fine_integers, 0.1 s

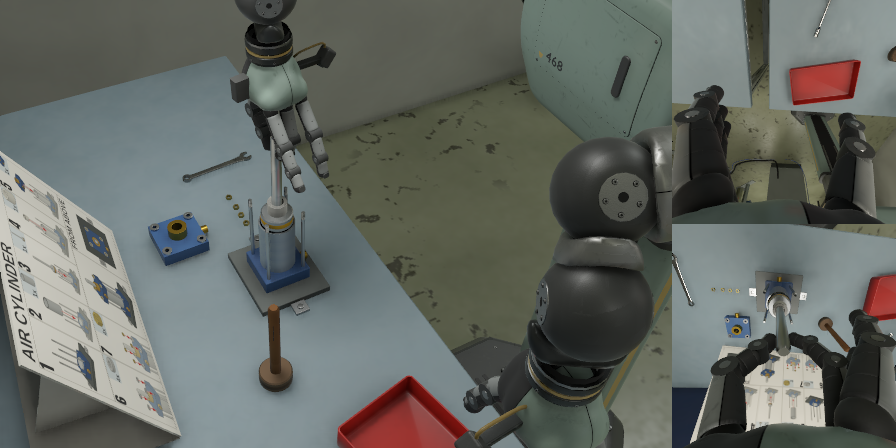R 520 -160 279, -1 5 -100, -17 98 5, 10, tips 0 -16 144, 23 78 145, 0 11 146, -23 87 142. L 537 401 340, 0 0 -100, 0 -100 0, 126, tips 0 76 145, 23 -74 147, 0 -74 147, -23 -74 147. Base. Camera 866 606 996, -35 -60 -72, -88 47 4
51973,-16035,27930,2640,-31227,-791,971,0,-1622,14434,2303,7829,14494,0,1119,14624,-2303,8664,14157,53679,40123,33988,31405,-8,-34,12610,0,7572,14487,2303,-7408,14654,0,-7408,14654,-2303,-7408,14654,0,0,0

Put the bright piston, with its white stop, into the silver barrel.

51992,-16034,27562,2628,-31231,-792,0,0,-45,13749,2303,7853,14495,0,-1284,13414,-2303,8887,13943,53636,40118,34010,31393,-9,-35,12610,0,7572,14487,2303,-7408,14654,0,-7408,14654,-2303,-7408,14654,2,7,4
